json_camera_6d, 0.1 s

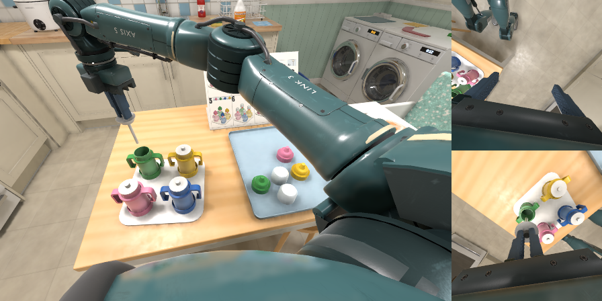R -268 -99 480, 0 70 71, 91 29 -29, 12. L -429 160 57, 0 71 71, -85 37 -37, 110. Base. Head -32 45. Camera 525, 0 -71 -71
{"right": {"position": [-0.268, -0.099, 0.480], "rotation": [0.413, -0.647, 0.641, 0.911, 0.294, -0.290], "gripper": 0.012}, "left": {"position": [-0.429, 0.160, 0.057], "rotation": [0.526, 0.601, -0.601, -0.850, 0.373, -0.371], "gripper": 0.110}, "base": [0.000, 0.000, 0.000], "head": [-0.554, 0.787]}

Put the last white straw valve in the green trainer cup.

{"right": {"position": [-0.267, -0.099, 0.479], "rotation": [0.413, -0.647, 0.641, 0.911, 0.294, -0.290], "gripper": 0.000}, "left": {"position": [-0.428, 0.160, 0.057], "rotation": [0.526, 0.603, -0.600, -0.850, 0.372, -0.372], "gripper": 0.110}, "base": [0.000, 0.001, -0.004], "head": [-0.554, 0.787]}
